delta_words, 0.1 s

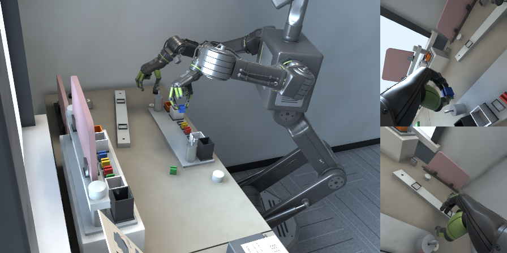R -110 743 1474, -6 100 -2, -96 -6 -29, 41, tips 15 19 124, 23 74 126, 7 75 125, -10 40 66, -22 39 59. L 37 689 1241, 11 92 -37, 96 0 29, 18, tips 15 -30 124, 24 -63 125, 6 -63 125, -10 -43 56, -22 -41 51. Base. Camera 879, 5 53 85, 99 -10 0

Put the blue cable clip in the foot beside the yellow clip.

R left 52 up 9 away 35 cw 2 tipright 1 open 1t500500500i500500500m500500500r500500500l500500500 L right 4 down 33 away 53 ccw 1 close 15t502480493i499509497m500510496r500500500l501500501 B500500500
